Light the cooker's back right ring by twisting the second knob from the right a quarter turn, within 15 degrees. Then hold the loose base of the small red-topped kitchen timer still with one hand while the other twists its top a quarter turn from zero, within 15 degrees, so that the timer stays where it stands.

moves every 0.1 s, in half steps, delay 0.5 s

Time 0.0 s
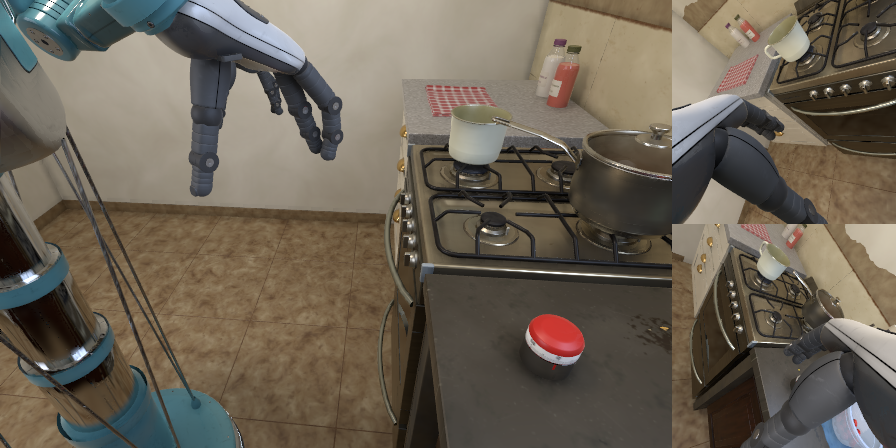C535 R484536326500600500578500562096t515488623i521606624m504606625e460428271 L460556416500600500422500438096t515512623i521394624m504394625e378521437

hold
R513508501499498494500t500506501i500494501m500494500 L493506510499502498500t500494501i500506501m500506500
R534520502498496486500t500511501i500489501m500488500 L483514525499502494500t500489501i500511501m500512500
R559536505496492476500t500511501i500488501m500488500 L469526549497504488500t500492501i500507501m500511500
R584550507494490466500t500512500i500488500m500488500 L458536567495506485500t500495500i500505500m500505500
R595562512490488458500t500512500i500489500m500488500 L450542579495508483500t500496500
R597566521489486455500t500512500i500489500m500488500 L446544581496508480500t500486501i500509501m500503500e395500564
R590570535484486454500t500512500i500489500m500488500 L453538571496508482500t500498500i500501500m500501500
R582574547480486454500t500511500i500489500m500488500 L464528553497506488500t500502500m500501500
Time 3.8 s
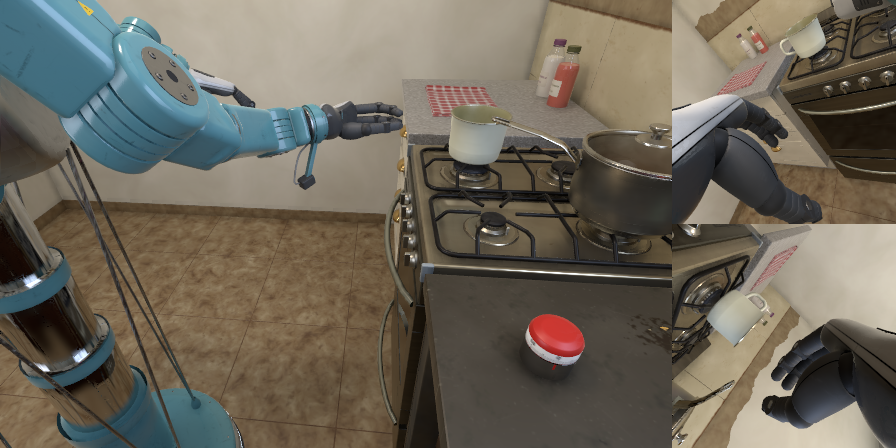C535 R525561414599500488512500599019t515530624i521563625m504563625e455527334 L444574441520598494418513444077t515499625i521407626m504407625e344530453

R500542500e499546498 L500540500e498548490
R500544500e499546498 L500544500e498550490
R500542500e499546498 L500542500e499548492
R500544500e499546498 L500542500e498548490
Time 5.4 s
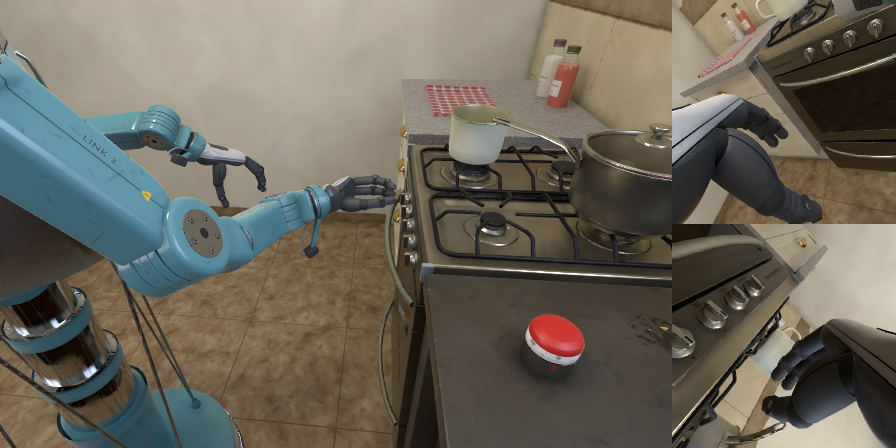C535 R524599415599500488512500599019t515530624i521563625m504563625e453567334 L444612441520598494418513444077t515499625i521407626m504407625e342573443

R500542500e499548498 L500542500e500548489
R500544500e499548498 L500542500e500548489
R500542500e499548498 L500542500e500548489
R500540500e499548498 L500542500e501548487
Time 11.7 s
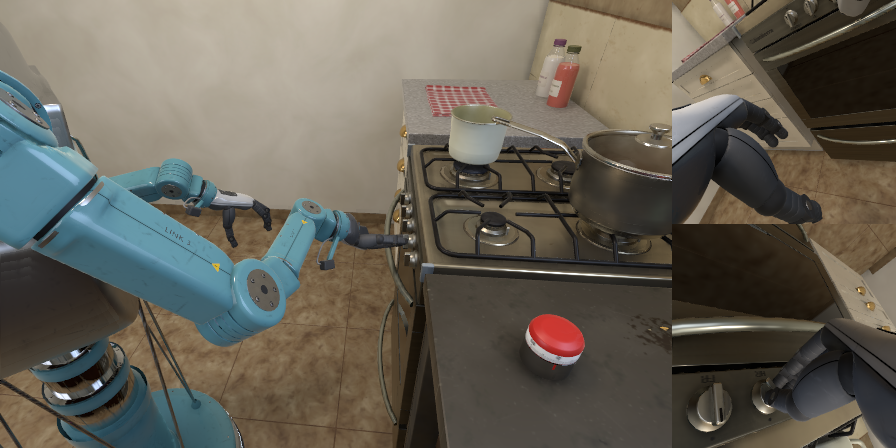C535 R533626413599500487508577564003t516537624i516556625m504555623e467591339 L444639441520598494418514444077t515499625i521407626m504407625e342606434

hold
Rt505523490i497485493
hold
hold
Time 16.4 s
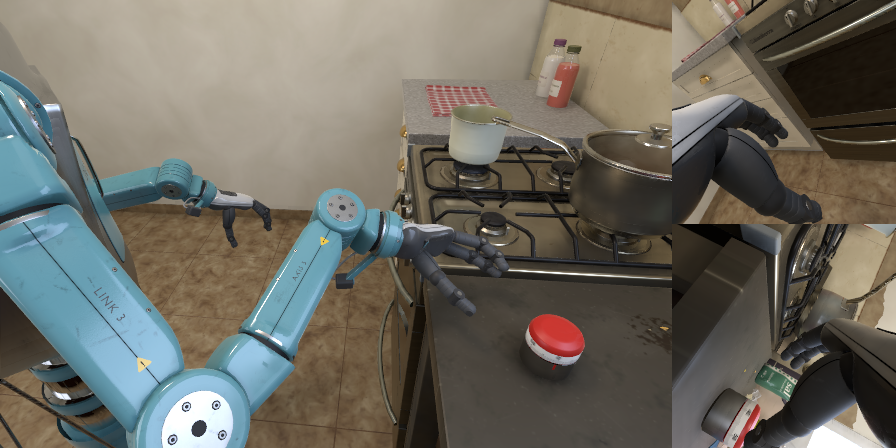C535 R550595344570537439565501576086t515496625i522597626m504597626e464586295 L444639441520598494418514444077t515499625i521407626m504407625e342606434

R530530460496500502500m500499499
R535532456t500511501i499492501m500496500
R533526461t500499500i500501500m500499500
R528518470t500507500i500495500m500496500
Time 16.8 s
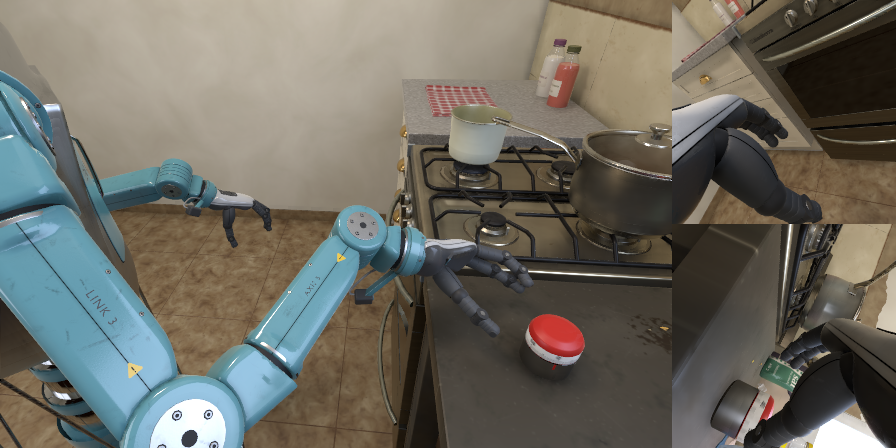C535 R555597340570538439566499575086t515496625i522597626m504597626e464585293 L444639441520598494418514444077t515499625i521407626m504407625e342606434

R525512478t500496499i500503499m500501500
R522510481
R519510483t500495499
hold
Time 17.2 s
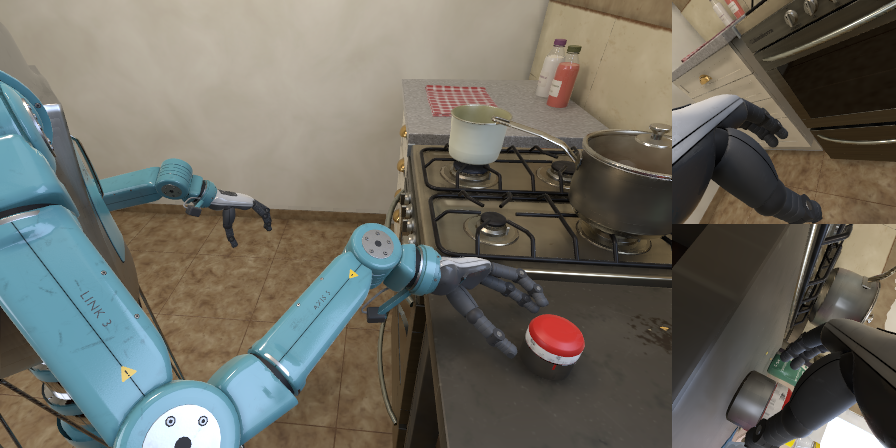C535 R560601334570537439566500575079t515500625i521594626m504595625e463583290 L444639441520598494418514444077t515499625i521407626m504407625e342606434

hold
R500500500
Rt500505500i500495500m500495500
hold
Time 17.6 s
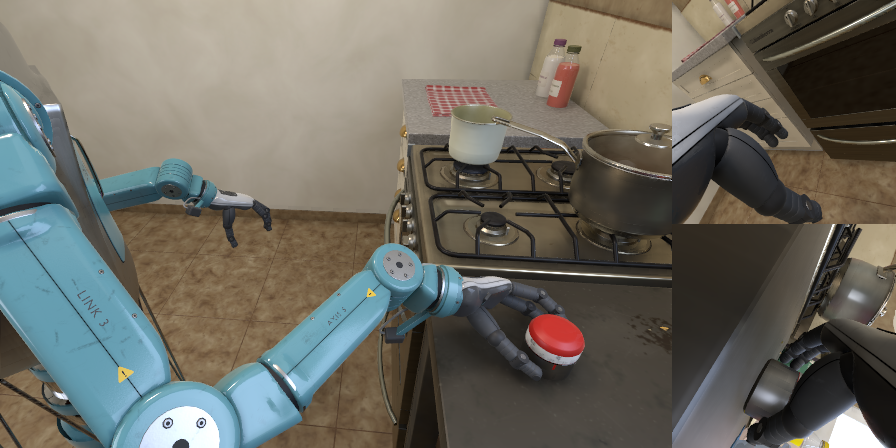C535 R565604328570537439566500575078t515501625i521594626m504594625e464582290 L444639441520598494418514444077t515499625i521407626m504407625e342606434

Rt500505500i500495500m500495500
Rt500505500i500495500m500495500
Rt500505500i500495500m500495500
Rt500505500i500495500m500495500
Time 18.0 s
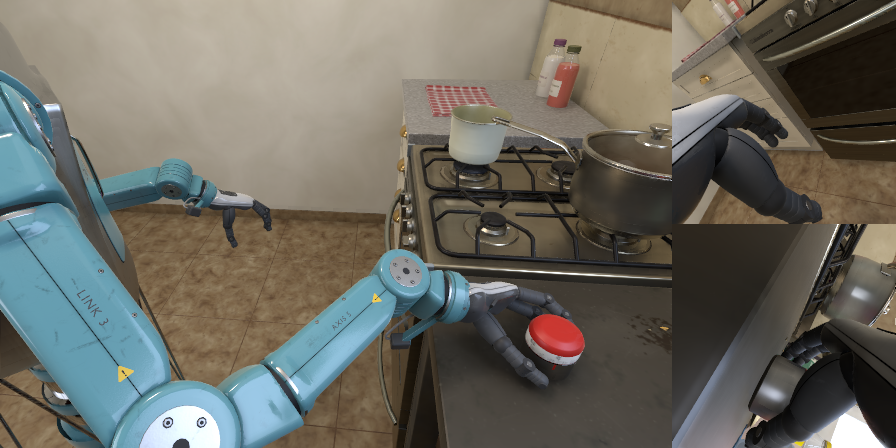C535 R566605327570537439566500575081t515499624i521595625m504595625e464582290 L444639441520598494418514444077t515499625i521407626m504407625e342606434

Rt500504500i500495500m500495500
Rt500504500i500495500m500495500
Rt500504500i500495500m500495500
Rt500499500i501500500m500495500
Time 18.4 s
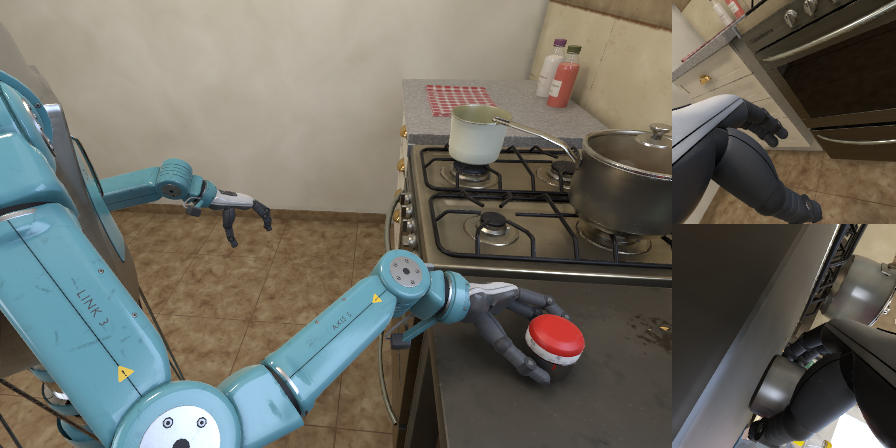C535 R566605327570537439566500575068t515505624i521587625m504588625e464582290 L444639441520598494418514444077t515499625i521407626m504407625e342606434

Rt500501500i500499500m500499500
Rt501512499i500493499m500497499
Rt501524497i499485498m500494498
Rt502531495i499481498m500491498
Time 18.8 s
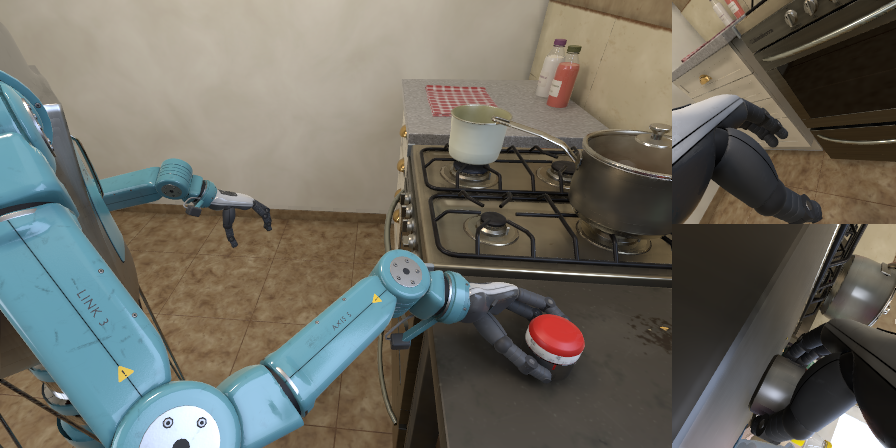C535 R566605327570537439566500575058t515509624i521583625m504582625e464582290 L444639441520598494418514444077t515499625i521407626m504407625e342606434

Ri499481497
Rt502530494i500479497m500489498
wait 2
R497472503 L514480498498502496500
R491446510497496499500e513474481 L532456494499502494500
R466432532493488494500 L552430490498504490500e551496526
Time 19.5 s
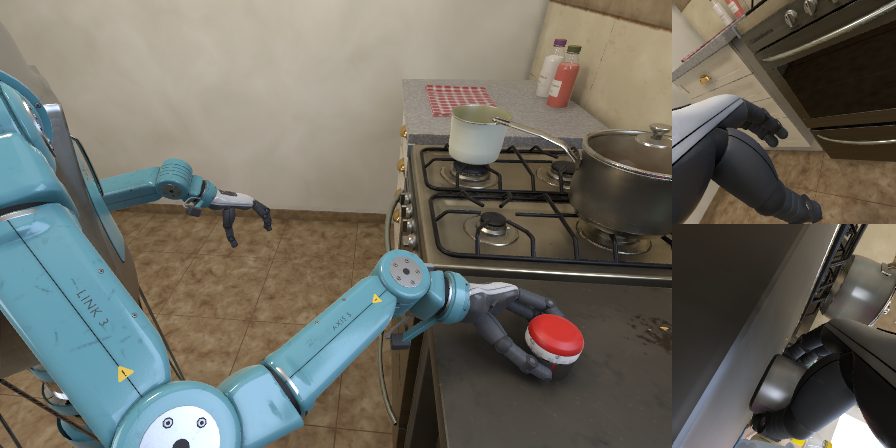C535 R566605327570537439566500575054t515512624i521581625m504580625e464582290 L444639441520598494418514444077t515499625i521407626m504407625e342606434

R436440559490480491500 L567412483496506486500e567486551
R415464579487474486500 L572404485496506486500e579476564
R407488585485472485500 L573404481496506486500e581470560
R404502589482470484500 L571404473495506485500e583464553
R405502592482468484500 L570406467495508485500e584456546
